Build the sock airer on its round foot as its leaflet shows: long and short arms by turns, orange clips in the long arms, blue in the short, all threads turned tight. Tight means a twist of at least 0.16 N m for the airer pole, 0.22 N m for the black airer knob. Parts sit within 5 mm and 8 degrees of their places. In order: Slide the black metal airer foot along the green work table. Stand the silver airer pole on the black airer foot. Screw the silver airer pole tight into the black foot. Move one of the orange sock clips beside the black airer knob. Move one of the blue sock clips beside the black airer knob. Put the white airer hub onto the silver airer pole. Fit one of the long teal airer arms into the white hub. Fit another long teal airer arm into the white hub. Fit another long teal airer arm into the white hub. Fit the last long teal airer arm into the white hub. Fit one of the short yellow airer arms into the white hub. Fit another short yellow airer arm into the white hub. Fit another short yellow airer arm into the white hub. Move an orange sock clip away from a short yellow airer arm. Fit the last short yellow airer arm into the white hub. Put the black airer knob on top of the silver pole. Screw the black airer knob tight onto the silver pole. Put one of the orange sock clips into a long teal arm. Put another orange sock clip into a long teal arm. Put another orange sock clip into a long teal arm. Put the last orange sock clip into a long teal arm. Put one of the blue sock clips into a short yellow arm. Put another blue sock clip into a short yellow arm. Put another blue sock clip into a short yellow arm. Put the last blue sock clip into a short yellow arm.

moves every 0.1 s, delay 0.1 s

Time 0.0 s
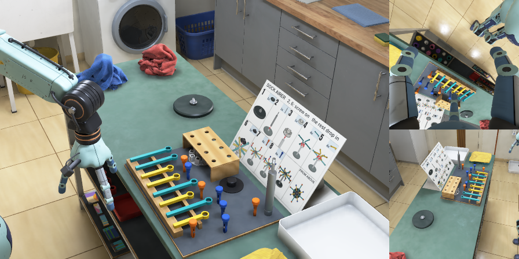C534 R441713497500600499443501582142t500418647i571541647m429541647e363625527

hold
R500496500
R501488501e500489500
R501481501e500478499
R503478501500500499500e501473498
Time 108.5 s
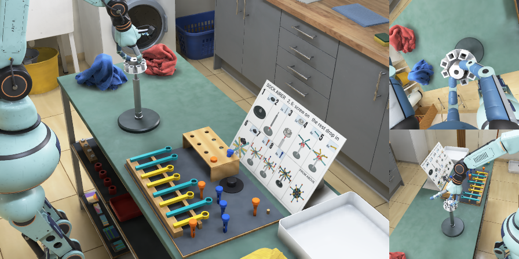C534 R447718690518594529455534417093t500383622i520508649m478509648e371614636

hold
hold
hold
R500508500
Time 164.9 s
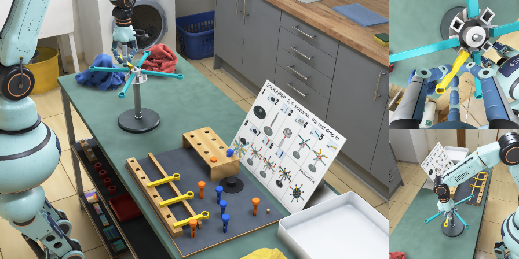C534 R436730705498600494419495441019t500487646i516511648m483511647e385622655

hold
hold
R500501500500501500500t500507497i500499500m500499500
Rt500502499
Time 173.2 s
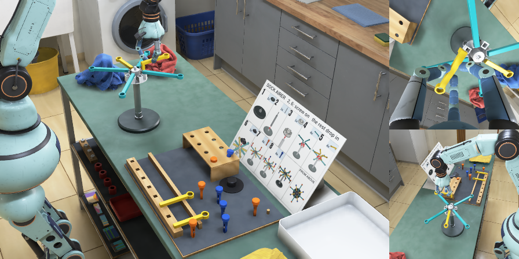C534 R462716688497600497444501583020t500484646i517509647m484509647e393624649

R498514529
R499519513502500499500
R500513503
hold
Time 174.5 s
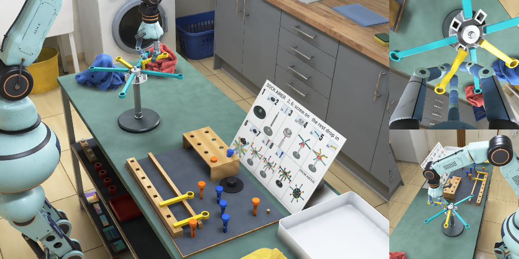C534 R461724701498600499443500582020t500484646i517509647m484509647e396628656

R500507500
R500506500
R500504500
hold
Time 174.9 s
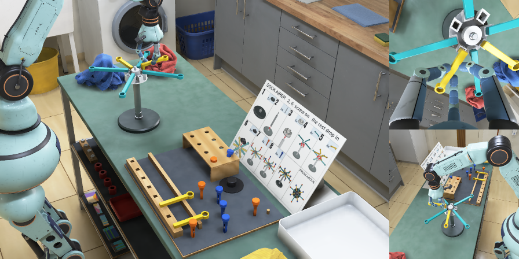C534 R461727701498600499443500582020t500484646i517508647m484509647e397629656

hold
hold
R501504500500500501500
R501509500499500502500
R500510500
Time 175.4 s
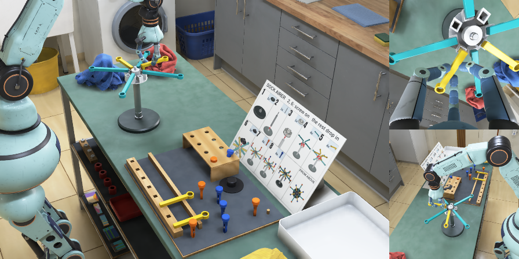C534 R461728701497600499443499582020t500484646i517508647m484509647e398630656

R499508500
R499504500
hold
R500501500
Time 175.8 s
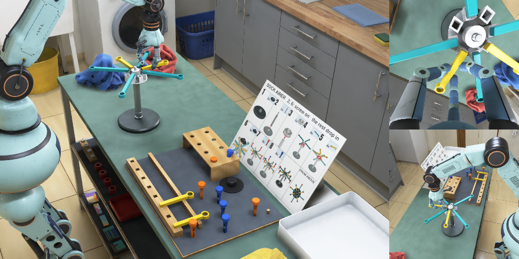C534 R461731701496600498443499582020t500484646i517508646m483509647e399631657

hold
hold
hold
Rt500504498i500501500m500501500
Rt500499500i499500500m501500500
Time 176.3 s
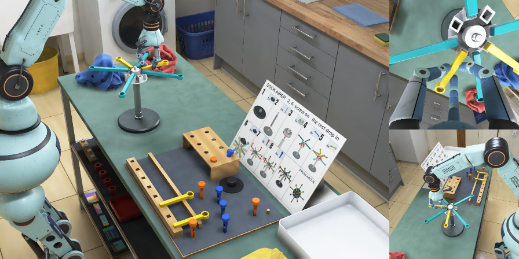C534 R461731701496600498443499582020t500484646i517508646m483509647e399631657

Rt500498500i502501500m498501500
R500498500t500495500i504501500m496501500
R500488499t500496500i505501500m496501500
R501477496i504501500m497501500
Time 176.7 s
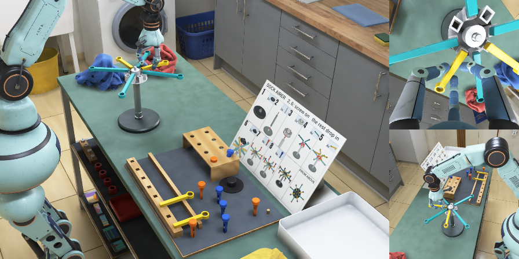C534 R461731701496600498443499582026t500481647i519510647m481510647e399631657

R503474481500501500500t500497500i501501500
R506479464m500500499
R509490449500501501500
R510501441499502501500i499500500
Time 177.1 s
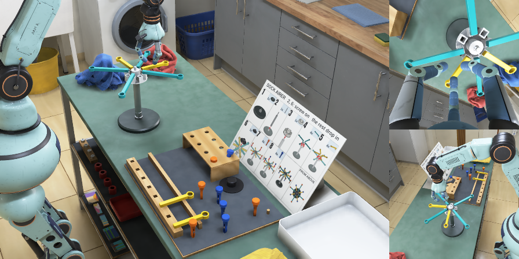C534 R463721690496600498444499583031t500477647i521511647m480511647e396627652

R510510439499502500500
R510516440
R510520440499502500500
R510521442
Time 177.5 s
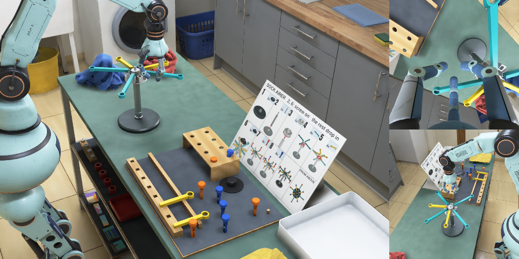C534 R467726664495600498446499584030t500477647i520511647m480511646e396624642

R511522442499502500500
R510523442
R510523442499502500500
R510523442
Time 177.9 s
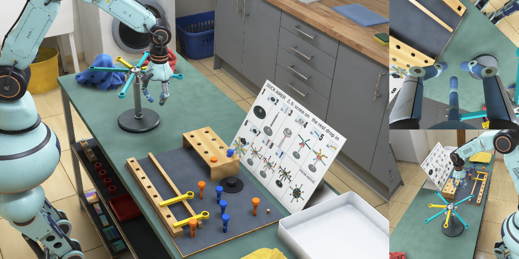C534 R471736638494600498448498585030t500477647i520511647m480511646e401626634

R510523442499502499500
R510523442
R510522442498502500500
R510522442
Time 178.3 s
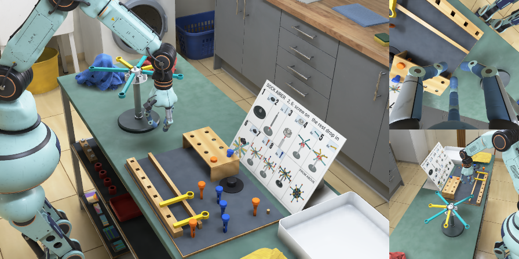C534 R476746612494600498450499587030t500477647i520511647m480511646e409631624

R510523441499502500500
R510523442
R510523442499502499500
R510523442
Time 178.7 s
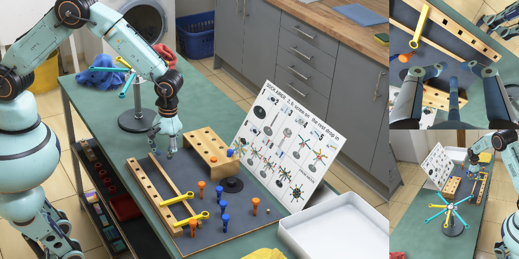C534 R480756587493600498453499588030t500477647i520511647m480511646e417639611

R510524443499502500500
R509526449
R507527464499501499500
R504525483
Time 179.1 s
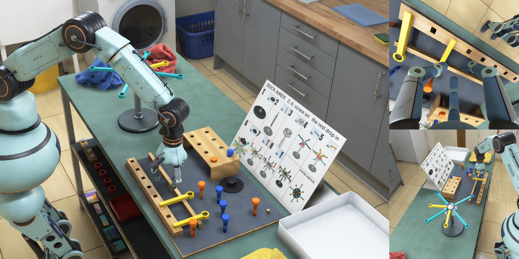C534 R484767563493600498455499589030t500477647i520511647m480511646e424652598

R502515495
R500505499499500500500
R500500500
hold
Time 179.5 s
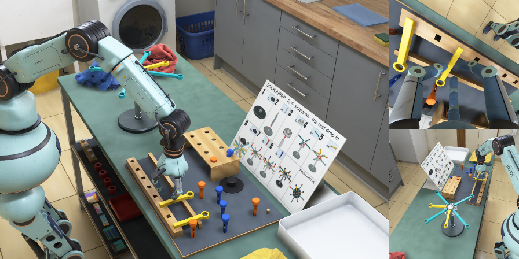C534 R484772561493600497455500589030t500477647i520511647m480511646e426657594

hold
hold
R501506500
R502512500
R502514500
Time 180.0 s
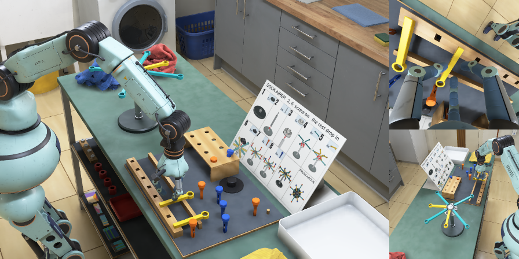C534 R485774561493600497455500589030t500477647i520511647m480511646e427658594

R501512500
R501509500
R500506500
hold
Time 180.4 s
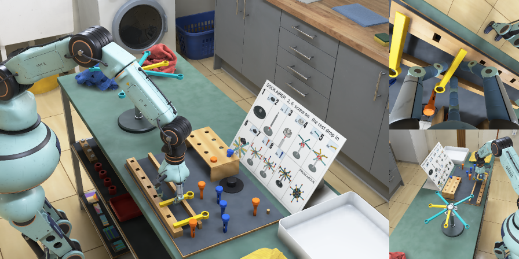C534 R485778561493600497455500589030t500477647i520511647m480511646e428661594

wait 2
Rt500506500i497498500m504499500
Rt500509498
Rt500509498
Rt500510497
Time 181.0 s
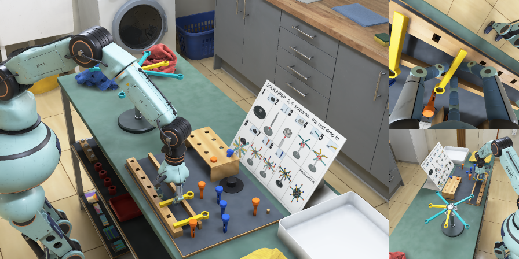C534 R485779561494600497455500589024t500482646i518510647m482510646e429662594

Ri498499500m501498500
Ri497498499m502497500
Rt500506498i496496499m502494500
Ri495495498m502492499
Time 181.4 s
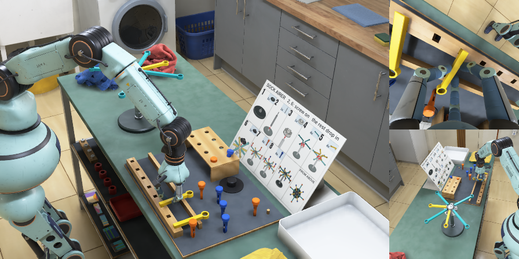C534 R485779561494600497455500589021t500486646i517511647m483512647e429662593

Ri495494498m502491499
Ri495494497m502491497
hold
hold
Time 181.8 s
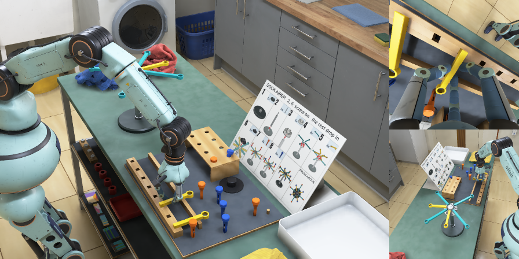C534 R485779561494600497455500589019t500485646i516510647m483510648e429662594

R500490500
R500478500500500499500
R500470501
R500468501
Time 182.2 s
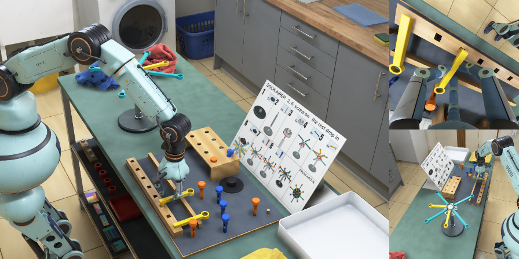C534 R485774561494600497455500589019t500484647i515509646m483508647e427659594

R498468504501502500500
R495469510501506499500
R490471522500516499500
R485471534499527499500
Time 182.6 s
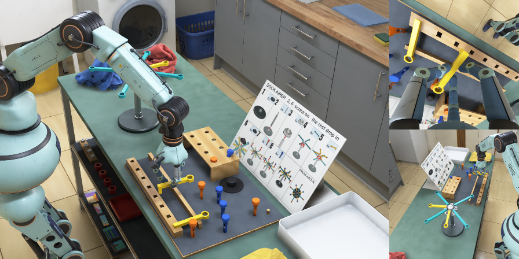C534 R484760563496600498459500591019t500484647i515510646m482508647e422650597

R481471542499534499500
R480472546500536500500
R480472547500536500500
R480472546500536500500
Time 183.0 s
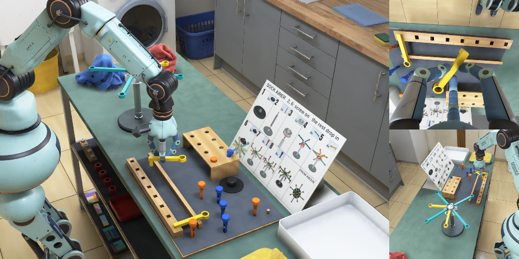C534 R477748580497600498505502600019t500484647i515510646m482508647e412635608

R479472547500537500500
R479473547500536500500
R479472547500536500500
R479473546501536500500
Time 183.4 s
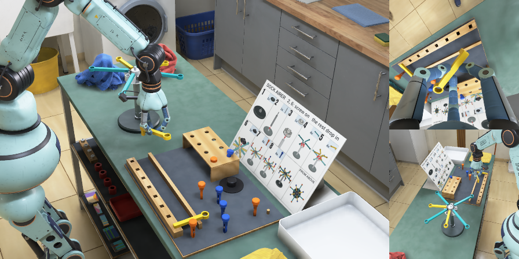C534 R467735600498600498556503583019t500484647i515510646m482508647e399624619

R479474547501536500500
R479475548501536500500
R478479549501536500500
R477483550501537500500
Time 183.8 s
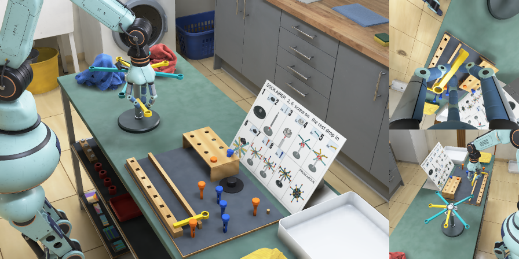C534 R458724621499600499591501542019t500484647i515510646m482508647e384617627

R477487552501537500500
R477491553501536500500
R477494553501535500500
R477495554501535500500
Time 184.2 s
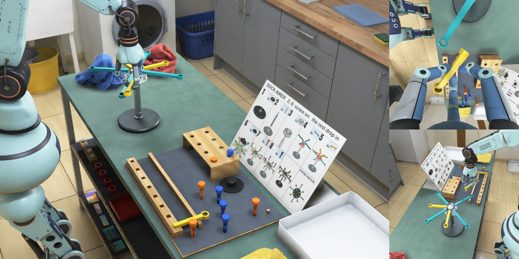C534 R448718643500600499599500488019t500484647i515510646m482508647e372614631

R476497554501536500500
R477499553502537500500
R479502548502535500500
R482506541502530501500
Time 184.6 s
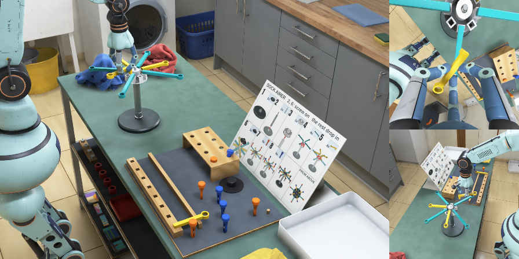C534 R438716666502600500578498438019t500484647i515510646m482508647e367613633

R488514527502519500500
R496520512
R499514504
hold
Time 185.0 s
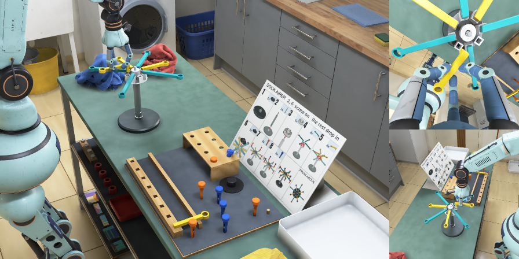C534 R432722678502600501557499418019t500484647i515510646m482508647e370613636

hold
hold
hold
R500501500501498500500
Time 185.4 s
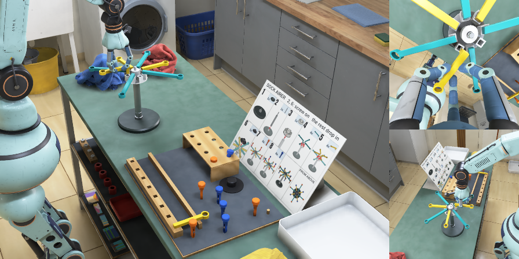C534 R432723678502600501557500418019t500484647i515510646m482508647e370614637

R499502500502496500500
R498502501502496501500
R499502501501496501500
R500503500
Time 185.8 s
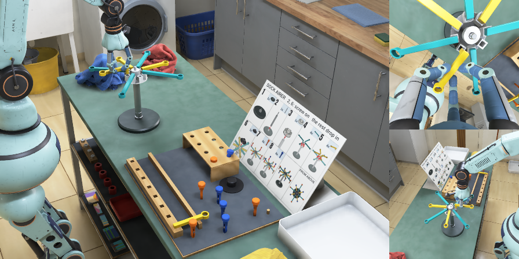C534 R432724679502600503561502421019t500484647i515510646m482508647e370614636

R500505500
R500507500
R500507500
hold
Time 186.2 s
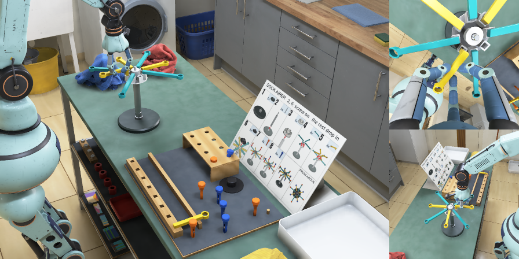C534 R432726679501600503562502422019t500484647i515510646m482508647e371614637

hold
Ri504500501m502504499
Ri506500502m503505499
R499501500i507499502m504506499
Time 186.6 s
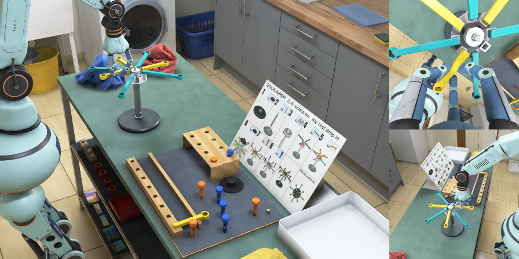C534 R432727679501600504562502422019t500484647i515510646m483509647e371614637

R499505500501499498500i506497501m503502499
R499509501502499497500i504494500m502497499
R499510501i500492499m500492500
R501509501
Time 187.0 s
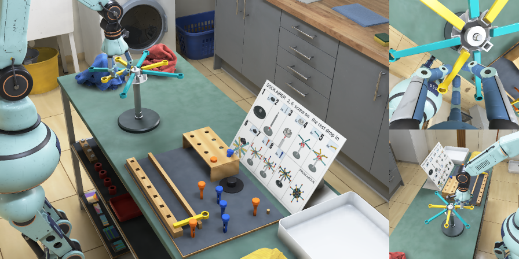C534 R431729679504600505563502422021t500488645i520513648m485514646e371614637

R501506501i496496499m498496501
R501503501i495495498m497495500
Ri495493497m497495499
Ri495491496m497494498
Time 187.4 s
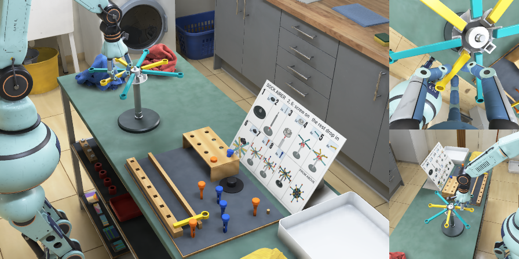C534 R431731679504600505563502422020t500486646i517512647m483511647e372614638

Ri496490496
R501501500499500501500m499494499
R501499501497500503500
R502497502495499506500
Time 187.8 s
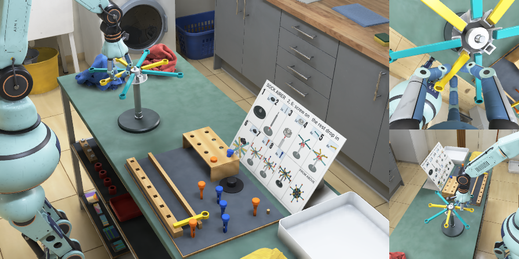C534 R431731679503600505563502422020t500485646i516510646m482509646e372614638

R503496502495499507500
R502497501495499507500
R501498500
hold
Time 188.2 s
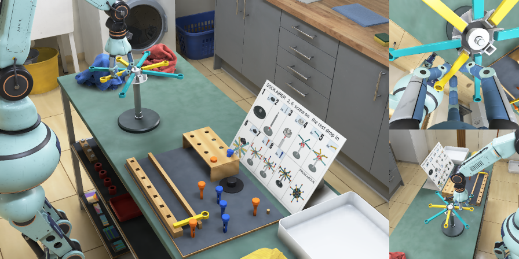C534 R432729679494600498564502423020t500484647i516510646m482508646e377616641

hold
hold
hold
R500500500500500501500
R500501500500501502500
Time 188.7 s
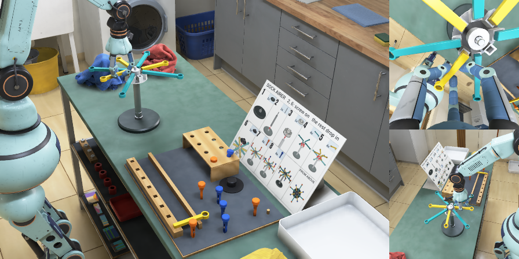C534 R432729679493600497564502423020t500484647i516510646m482508646e377616642

R501502500500501502500
R500504500500501502500
R500505500
R500504500
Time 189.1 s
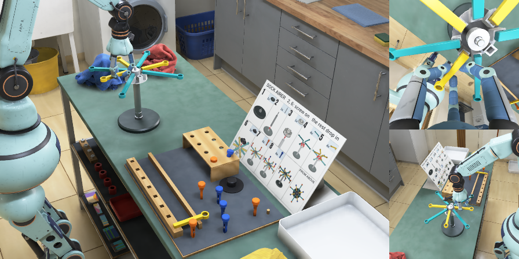C534 R432730679491600497563504422020t500484647i516510646m482508646e379617642

hold
hold
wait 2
Rt500505498i500500501m501501500
Rt500501500i500500501m500501500
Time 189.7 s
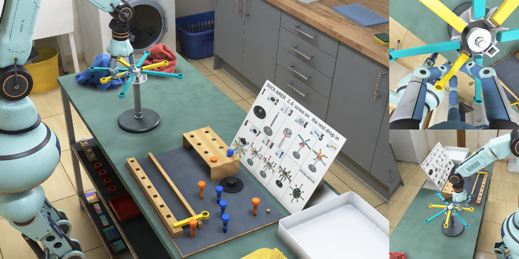C534 R432731679490599497563504422020t500484647i516510646m482508646e380617643

Rt500498500i501500500m498500500
R500499500t500496500i503500499m496500500
R500489500500500499500t500491500i506502499m493502500
R501478497t500490499i508503499m494504500
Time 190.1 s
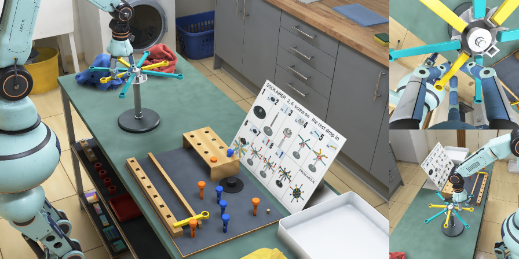C534 R432731679490599497563504422024t500482647i517511647m481509647e380617643

R506475485499501498500t500494500i505502500m498503500
R513479471499503498500i501500501
R519489458499504498500i499500501
R524499448499504498500
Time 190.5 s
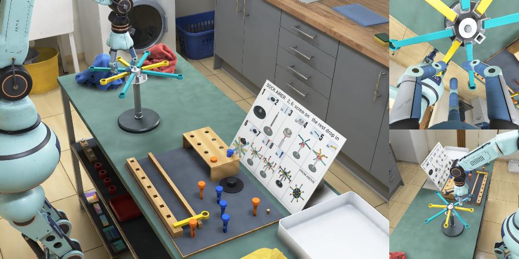C534 R435722673493600497561502421038t500474647i524513646m477513647e374615638

R525505445499503498500
R525506444499503498500
R524507445499504498500
R525509444498504498500
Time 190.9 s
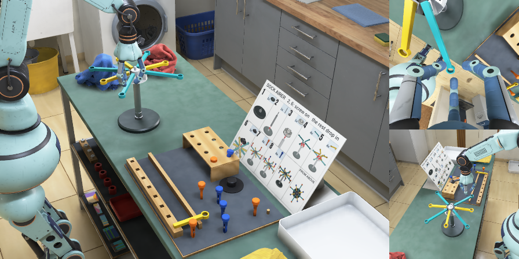C534 R446722650495600497557500418036t500474647i522513647m477513647e376615633

R525512444498504498500
R525514446498504497500
R525516446498504497500
R524517445499503497500
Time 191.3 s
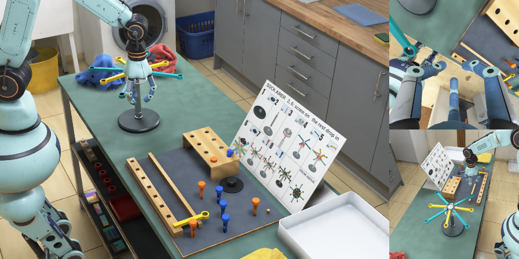C534 R456727626497600496551498414036t500474647i522513647m477513647e385617629

R525517445499503497500
R525517446498504498500
R524518446498504498500
R525518446499504497500
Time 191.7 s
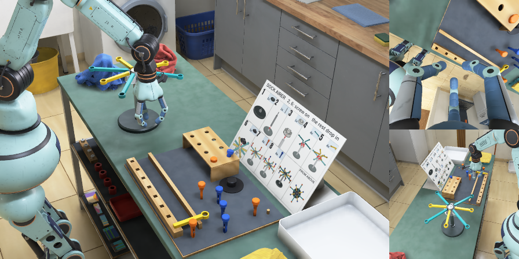C534 R467734602500600496546496412036t500474647i522513647m477513647e397623621

R525518445499504497500
R525518445499504497500
R524518447499504497500
R524518446499504497500
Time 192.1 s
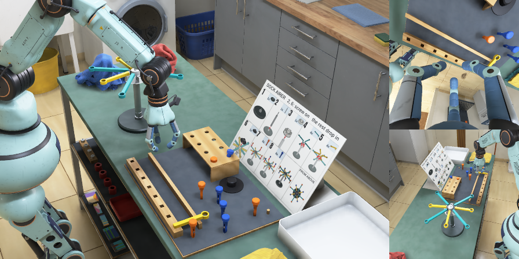C534 R478741579503600495541495409036t500474647i522513647m477513647e408632609

R525518446499504497500
R525518446499504497500
R525518446499504497500
R524518446499503498500
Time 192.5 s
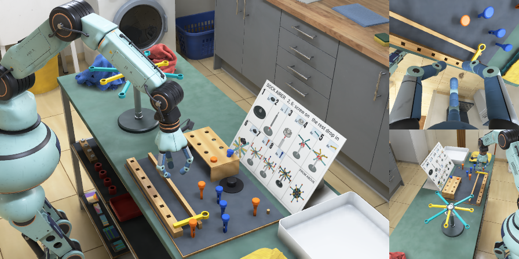C534 R488749555506600495535493407036t500474647i522513647m477513647e418645596

R524519447499503498500
R522521452499504497500
R515522467499503497500
R509522482499501497500
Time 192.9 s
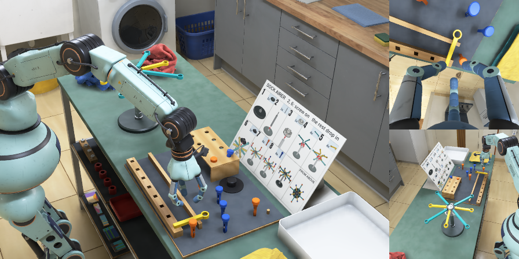C534 R498756532508600494530492405036t500474647i522513647m477513647e425666582

R504514493
hold
hold
hold
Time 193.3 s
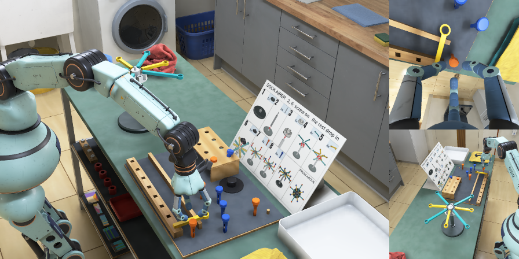C534 R500762527510599493528491405036t500474647i522513647m477513647e426673579

hold
R502509499
R503517498
R503520499
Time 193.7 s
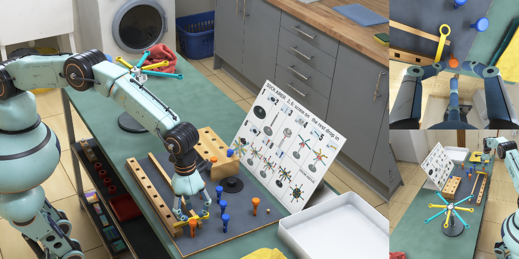C534 R501764527510599493528491405036t500474647i522513647m477513647e427674578

R502516500
R500511500
R499506500
hold
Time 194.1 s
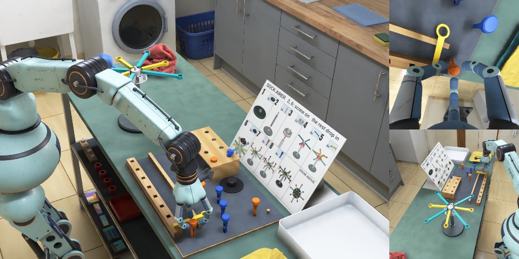C534 R502771527510599493528491405036t500474647i522513647m477513647e428678578

R500501500
hold
hold
Rt500506500i495497500m504498500
hold
